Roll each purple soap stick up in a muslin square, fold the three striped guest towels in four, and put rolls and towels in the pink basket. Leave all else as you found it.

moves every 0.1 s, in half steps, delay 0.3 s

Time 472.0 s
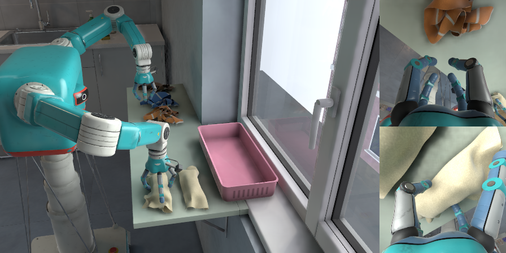C528 R472687491500600500401500483058t500464623i596500609m500536623r407500612e444602432 L448657620500600500599500517034t500524623i524500623m500476623r476500623e410579675

R499446502r498500498
R504444506
R508448515
R512452521r498500498
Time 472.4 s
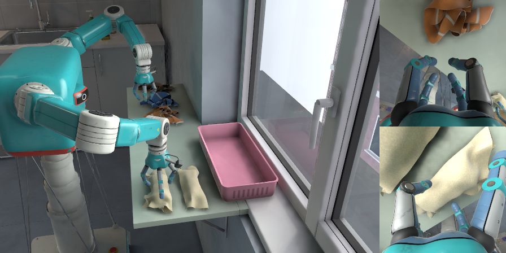C528 R472680491500600500401500483058t500464623i596500609m500536623r407500611e442598431 L448657620500600500599500517034t500524623i524500623m500476623r476500623e410579675

R513452527
R517452529r498500498
R515456528r498500498
R512464521r498500498
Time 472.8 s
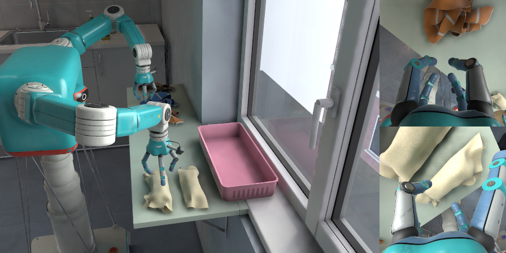C528 R475669495500600500401500483058t500464623i596500609m500536623r408500612e444594433 L448657620500600500599500517034t500524623i524500623m500476623r476500623e410579675

R508474515e507486513
R503486508
Rr496500497
hold
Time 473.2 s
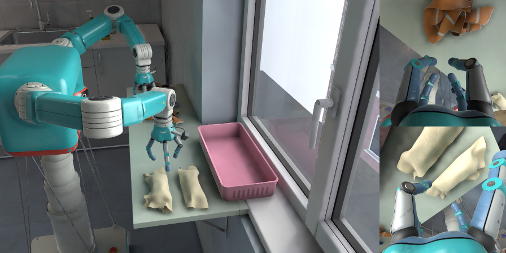C528 R478660500500600500401500483058t500464623i596500609m500536623r410500614e447591437 L448657620500600500599500517034t500524623i524500623m500476623r476500623e410579675

hold
Rr497500497
Rr497500498
Rt500495502i497500503m500505502r501500501
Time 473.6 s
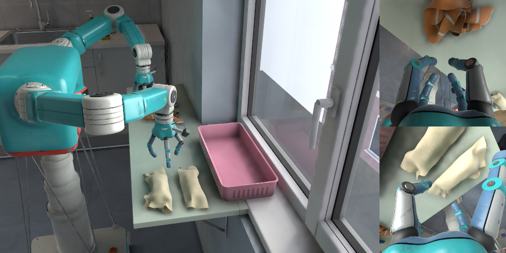C528 R478659501500600500401500483058t500464623i596500609m500536623r408500612e447591437 L448657619500600500599500517034t500524623i524500623m500476623r476500623e410579675

Rt500483503i490500508m500517503r508500505
Rt500473501i482500512m500529501r516500510
Rt500469498i479500512m500532498r519500511
hold
Rt500488497
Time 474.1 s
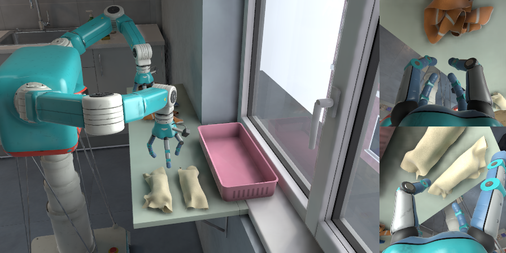C528 R478660501500600500401500483077t500454626i591500613m500545626r410500614e447591437 L448657620500600500599500517034t500524623i524500623m500476623r476500623e410579675

Rt500496499
Rr502500501
R499496502 L500496500500498500500t500504500i504500500m500496500r496500500
R498496517502504501500 L502496505500494500500t500513500i512500500m500487500r487500500
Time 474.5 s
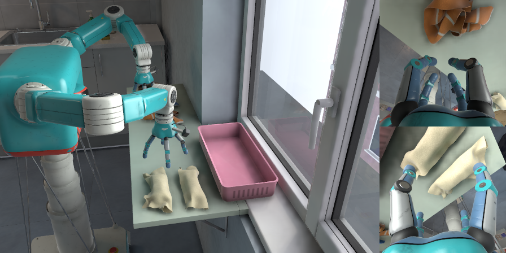C528 R478660501500600500401500483126t500428623i574500622m500571623r426500623e447591437 L448657620500600500599500517034t500524623i524500623m500476623r476500623e410579675

R496494534502510501500 L505494512500492500500t500520500i520500500m500480500r480500500
R496492552500514500500 L508490520503488499500t500525500i526500500m500474500r474500500
R496488563500518500500 L509488522503482499500t500527500i529500500m500472500r472500500
R495488569502518501500 L511486523503480499500t500528500i530500500m500471500r471500500
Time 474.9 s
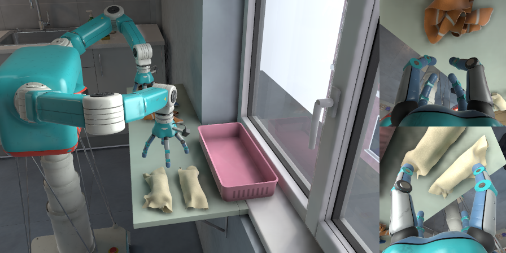C528 R478659503499600501401499485126t500427623i573500623m500572623r427500623e448591440 L448657620500600500598500519048t500531623i530500624m500470623r470500623e409579676

R495488569502518501500e527494554 L512486526503482499500t500522499i523500499m500477499r477500499
R495490569502518501500 L510488525503482499500t500513499m500486499
R495488569503518499500 L511488523502482501500
R495488569503518499500 L511488523502482501500
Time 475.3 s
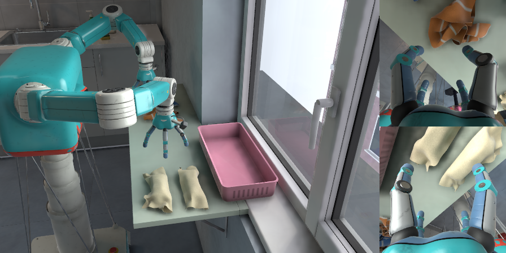C528 R477658517498600501400498498126t500427623i573500623m500572623r427500623e455591451 L451655625500600502595499532113t500564624i563500625m500438624r438500624e407578677

R495488569502518501500 L513488524503482499500
R495490569502518501500 L510488525503482499500t500499500
R495490569502518501500 L510486525503482499500
R495490569502518501500e510494565 L511486523503482499500
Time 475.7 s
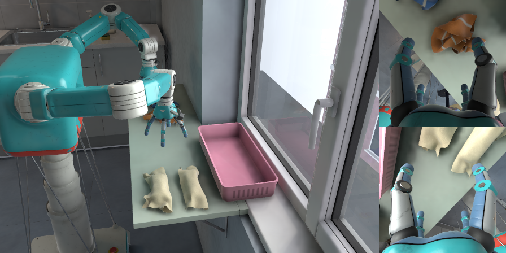C528 R477656533498600503401498512126t500427623i573500623m500572623r427500623e460591464 L454653631499600503589499545126t500572623i572500623m500428623r428500623e405577678

R495488569502520501500 L511488523503482499500
R495488569503520499500 L510488525503482499500
R495488569503518499500 L513486524503482499500e496490500
R495488569502518501500 L513486524503482499500
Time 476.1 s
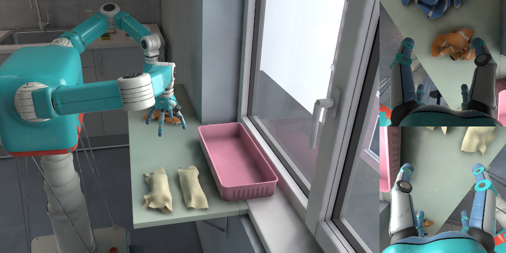C528 R476654548497600504404496526126t500427623i573500623m500572623r427500623e462590478 L456650637499600505582498557126t500571623i572500623m500428623r428500623e404577679

R495490569502518501500 L511488523503480499500
R495490569503518499500 L510488525503480499500
R495488569503518499500 L511486523503482499500
R495488569502518501500e485498562 L511486523503482499500
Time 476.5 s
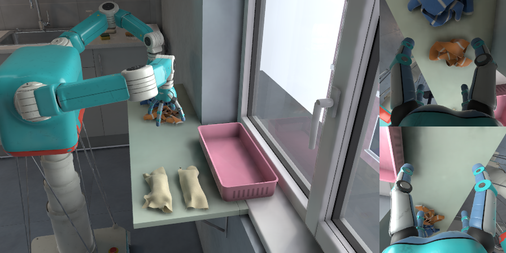C528 R475652564497600506408495540126t500427623i573500623m500572623r427500623e462590492 L459648642499600507573496568126t500571623i572500623m500428623r428500623e403575679

R494490566502518501500e483500565 L511488523503482499500
R496490554503514499500e485500548 L508490520503486499500
R496492536503510499500e489500535 L505492512500492500500
R498494517 L503494504500496500500
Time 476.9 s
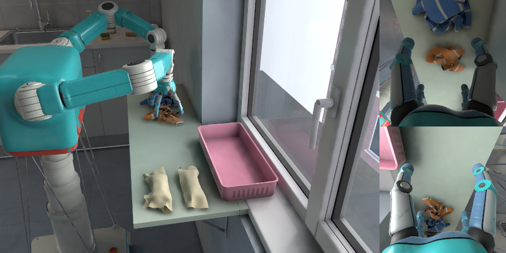C528 R474650579498600507415494552126t500427623i573500623m500572623r427500623e459590507 L462646648498600508562495578126t500571623i572500623m500428623r428500623e403575680

R498498504
L498496499
hold
Rt500504500i494500501m500496500r504500500 Lt500495500i496500500m500505500r504500500
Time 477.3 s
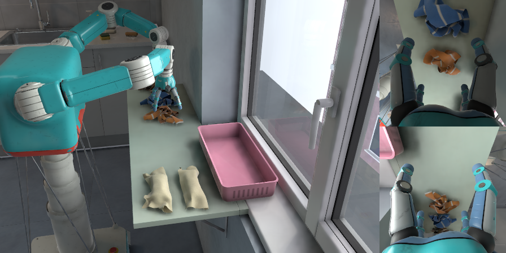C528 R474649586498600509419494558126t500427623i573500623m500572623r427500623e458590511 L463645650498600508558494582126t500571623i572500623m500428623r428500623e403575679

R499498497t500512500i487500501m500488500r512500500 L499500497500504500500t500488500i489500500m500512500r512500500
R500498496i487500501m500488500 L501504494498508499500t500488500i489500500m500512500r512500500
R499498493t500510499i489500499m500489499r510500499 L503508490498510499500t500490500i490500500m500511500r511500500
R499498493t500507499i490500499m500489499r510500499 L502510487498512499500t500494500i490500500m500511500r511500500
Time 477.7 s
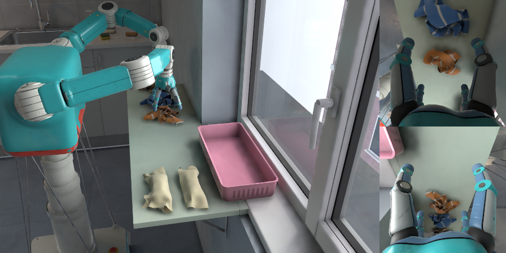C528 R474649586498600509418494558126t500429623i570500623m500570623r430500624e458590511 L463645650498600509558494581125t500569623i570500624m500431623r430500623e403575679

R499500493t500506500i490500500m500489500r511500500 L502510487498514499500t500496500i490500500m500512500r511500500
R499500493t500505500i488500500m500488500r512500500 L502510487497514501500t500496500i490500500m500511500r511500500
R500498491t500506500i488500500m500487500r512500500 L504510488497512501500t500495500i490500500m500512500r511500500
R500498491t500507500i489500500m500488500r512500500 L504510487498512499500t500493500i489500500m500512500r512500500
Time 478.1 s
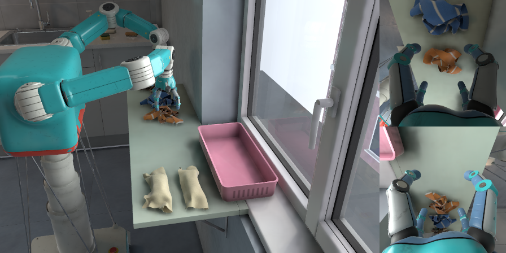C528 R474650585498600509418494558099t500443623i555500623m500555623r444500623e458591509 L464647648499600507565495576098t500556623i556500624m500445623r445500623e404576679

R499500493t500508500i488500500m500488500r512500500 L503510486498514499500t500492500i489500500m500512500r512500500
R499500493t500509500i488500500m500488500r512500500 L502512487497514501500t500491500i489500500m500512500r512500500
R500498491t500509500i488500500m500488500r512500500 L504512488497514501500t500491500i488500500m500512500r512500500
R500498491t500511500i495500500m500495500r507500500 L504510488498514499500t500490500i487500500m500512500r513500500
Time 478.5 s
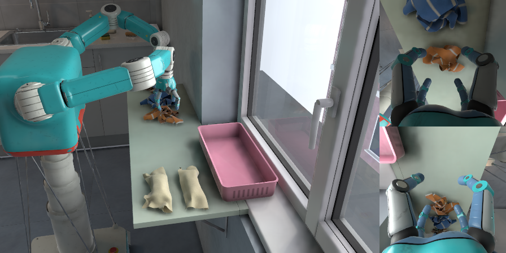C528 R474650583498600509418494557078t500450623i543500623m500541623r457500623e459591508 L465650645499600506572496569078t500550623i544500624m500459623r458500623e406578678

R499500493t500512500i494500500m500495500r505500500 L502508487498512499500t500488500i487500500m500506500r506500500
R499500493t500512500i496500500m500497500r504500500 L502510487498512499500t500488500i493500500m500506500r506500500
R500500491t500501500i495500499m500495499r505500499 L504510487498514499500t500487500i494500500r504500500
R500500491t500506498i486500496m500487496r514500496 L504510487497514501500t500497499i493500498m500507498r507500498
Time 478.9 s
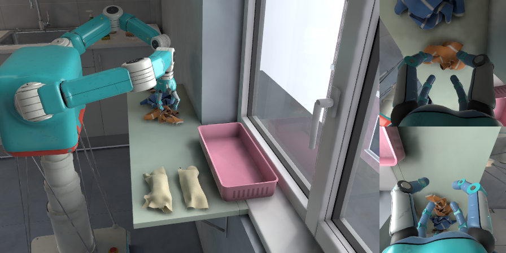C528 R475651581498600509418494558056t500461623i532500623m500531623r469500623e459591506 L466653642500600505579498561054t500539623i531500624m500472623r471500624e408580677

R499498493t500501500i498500500m500499500r502500500 L504510488497514501500t500491496i483500493m500516493r517500493
R499498493t500509498i491500497m500492497r509500497 L502510487498514499500t500497499i496500498m500504499r504500499
R500498491t500501501i506500502m500506502r494500502 L502510487498512499500t500490497i490500496m500510496r510500496
R500500491t500501500 L502510487498512499500t500487495i487500493m500513493r513500493
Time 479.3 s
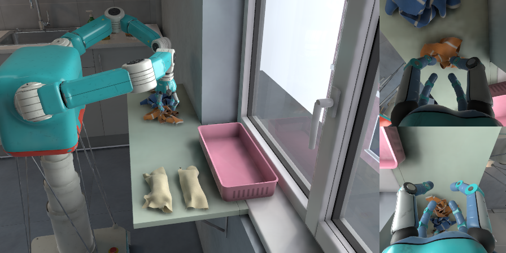C528 R475651580498600509418493557044t500468623i526500622m500526622r474500622e460591505 L467656640500600503584499554038t500527623i524500624m500476623r476500623e410581677

R499500493t500499501 L504510488498514499500t500502501i505500502m500495502r495500502
R499498493 L504512487497514501500t500506504i512500505m500488505r488500505
R501498489r499500500 L504512488497514501500i515500506r485500506e512504490
R500500487 L502514487498514499500t500503502
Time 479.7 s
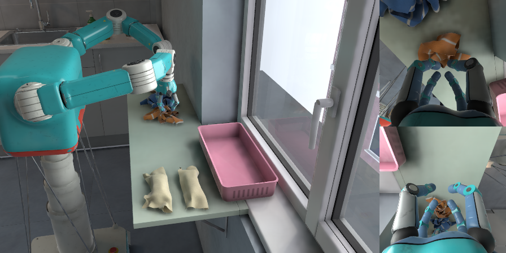C528 R475652578498600509418493557040t500472623i526500623m500526623r474500623e460591503 L468659637500600502590499543012t500515619i509500617m500491617r491500617e412583675

R499502484 L501520489500510500500
R502504483 L500526491500508500500m500499500
R504506479 L500528491500508500500
R500506478e504498479 L500530491500508500500
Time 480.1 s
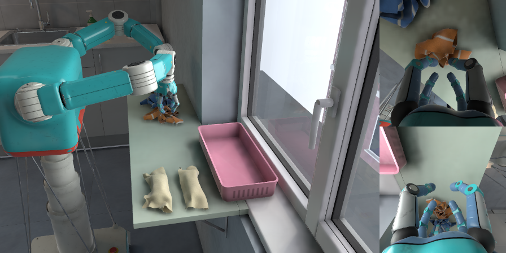C528 R476652576498600509418494557041t500473623i528500623m500528623r473500623e461591500 L469663634500600500594500534034t500524623i523500623m500477623r477500623e415585674

R502504479e503496481 L499532493500508500500
R502502483 L498532495498506499500
R499500488 L497534496498504499500
R499498493 L498532499
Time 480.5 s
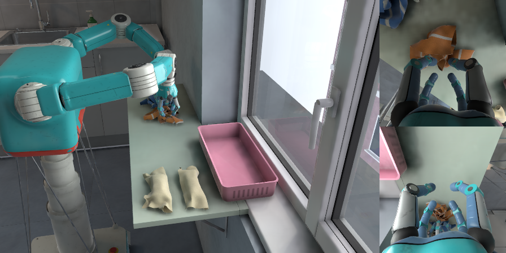C528 R476654571499600509418494558042t500473623i528500623m500528623r473500623e462591495 L470670632499600500596501528034t500524623i524500623m500476623r476500623e417589672

L498524499
L498516499
L498506499
hold
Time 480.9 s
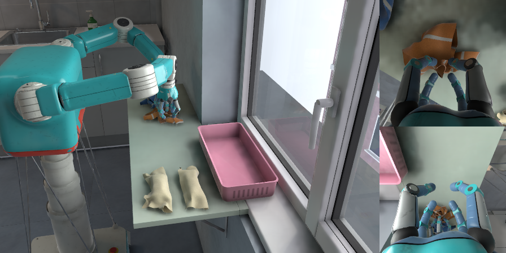C528 R477655569498600509418494558042t500473623i528500623m500528623r473500623e462591494 L470678631499600500597501525034t500524623i524500623m500476623r476500623e419593672

hold
Lt500495500i495500500m500505500r505500500
hold
Lt500495500m500505500
Lt500495500i495500500m500505500r505500500
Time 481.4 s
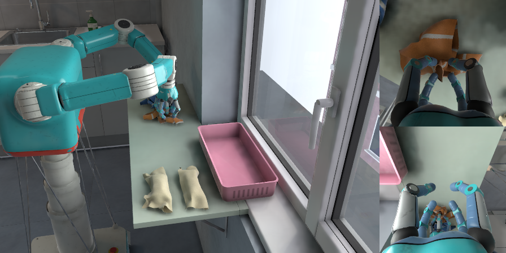C528 R477654569498600509418494558042t500473623i528500623m500528623r473500623e462591494 L470680631499600500597501525034t500523623i524500623m500476623r476500623e419594672

Lt500495500i495500500m500505500r505500500
Lt500495500i495500500m500505500r505500500
Lt500495500i495500500m500506500r505500500
Lt500495500i495500500m500506500r505500500
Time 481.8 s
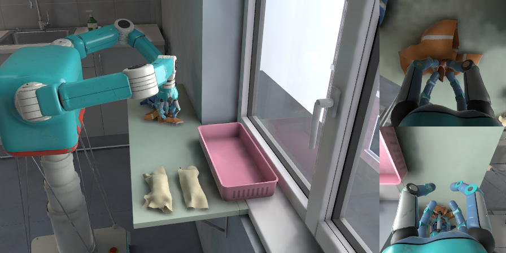C528 R477654569498600509418494558042t500473623i528500623m500528623r473500623e462591494 L470680631499600500597501525022t500517623i518500623m500482623r482500623e419594672

Lt500495500i495500500m500506500r505500500
Lt500495500i494500500m500506500r505500500
Lt500495500i494500500m500506500r506500500
Lt500494499i494500499m500507499r506500499
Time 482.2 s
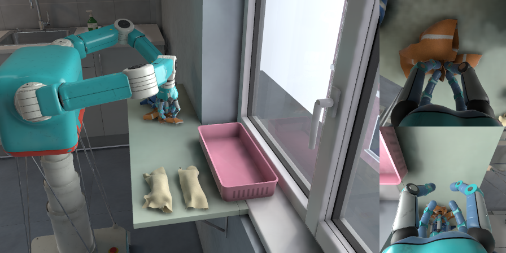C528 R477654569498600509418494558042t500473623i528500623m500528623r473500623e462591494 L470680631499600500597501525010t500511623i513500623m500488624r487500623e419594672

Lt500493499i492500499m500509501r507500499
Lt500492498i490500500m500510500r508500500
Lt500497498i496500498m500508499r509500501
Lm500505495r511500499
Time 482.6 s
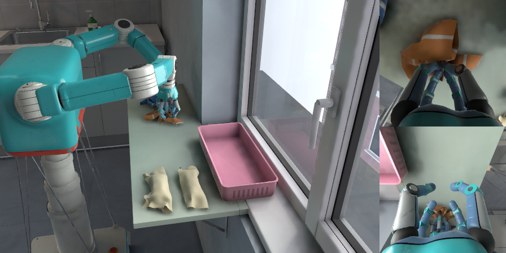C528 R477654569498600509418494557042t500473623i528500623m500528623r473500623e462591494 L470680631499600500597501525004t500508625i511500625m500491625r490500624e419594672

Lt500489494i484500492m500517492r514500492
Lt500480489i471500484m500530483r525500480
Lt500474483i461500473m500541472r534500468
Lt500473481i460500470m500542468r534500468
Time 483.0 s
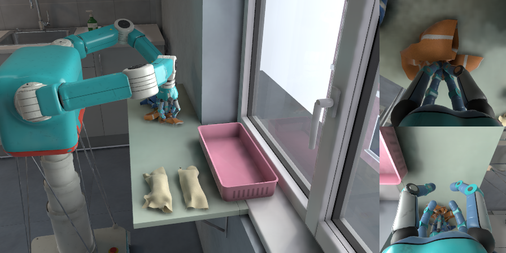C528 R477654569498600509418494558042t500473623i528500623m500528623r473500623e462591494 L470680631499600500597501525004t500508625i511500626m500491628r493500628e419594672

Li461500469
Lr533500471
hold
Lm500542467
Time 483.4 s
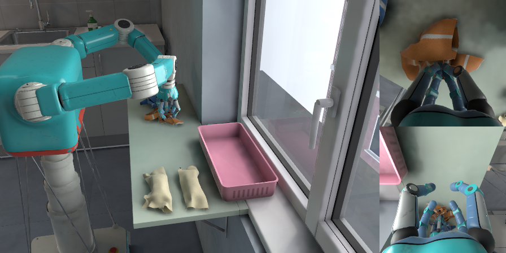C528 R477654569498600509418494558042t500473623i528500623m500528623r473500623e462591494 L470680631500600500597500526000t500506625i508500627m500493628r495500625e419594672

hold
L498498499
hold
hold
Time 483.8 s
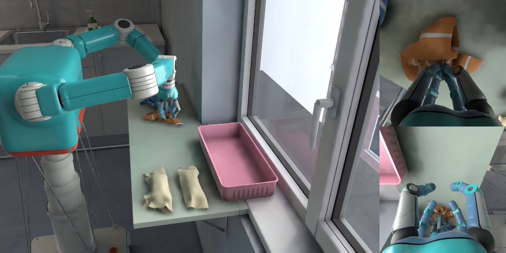C528 R477655569498600509418494558042t500473623i528500623m500528623r473500623e462591494 L470679631500600500597501526000t500506625i508500627m500493628r494500625e419594672

hold
hold
L498488499
L496478498
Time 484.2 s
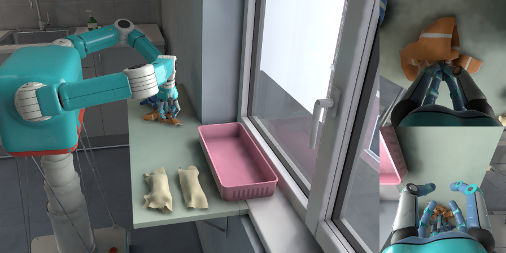C528 R477654569498600509418494558042t500473623i528500623m500528623r473500623e462591494 L470680631499600500597501525000t500506625i508500627m500493628r495500624e419594672

L496466496
L497460496
L497458496
L497458496
